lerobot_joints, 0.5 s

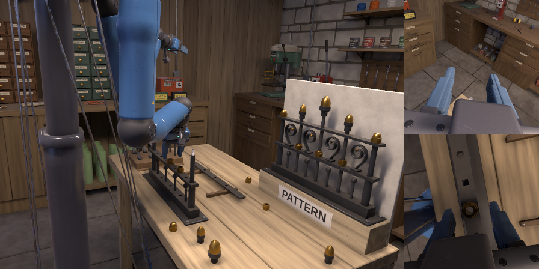R joints -45 -12 111 17 -82 -45, 278 70 179, 1 40 -92, 100 0 0, 54. L joints 34 10 141 0 -77 0, 491 496 578, 79 54 -29, 57 -82 0, 50. Torso joints 831. Base. Camera -166 -1034 573, 45 86 -25, 89 -45 3
{"right_j1.pos": -44.9, "right_j2.pos": -12.5, "right_j3.pos": 111.2, "right_j4.pos": 16.5, "right_j5.pos": -81.6, "right_j6.pos": -44.9, "right_grip.pos": 57, "left_j1.pos": 34.1, "left_j2.pos": 9.6, "left_j3.pos": 141.3, "left_j4.pos": -0.3, "left_j5.pos": -77.5, "left_j6.pos": 0.2, "left_grip.pos": 53, "t1.pos": 830.6, "forward.pos": 0.0, "left.pos": 0.0, "turn_left.pos": 0.0}

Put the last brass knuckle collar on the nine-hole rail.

{"right_j1.pos": -29.3, "right_j2.pos": -9.3, "right_j3.pos": 115.7, "right_j4.pos": 12.3, "right_j5.pos": -91.3, "right_j6.pos": -37.0, "right_grip.pos": 57, "left_j1.pos": 34.1, "left_j2.pos": 9.6, "left_j3.pos": 141.3, "left_j4.pos": -0.3, "left_j5.pos": -77.5, "left_j6.pos": 0.2, "left_grip.pos": 53, "t1.pos": 830.6, "forward.pos": 0.0, "left.pos": -0.1, "turn_left.pos": 0.0}
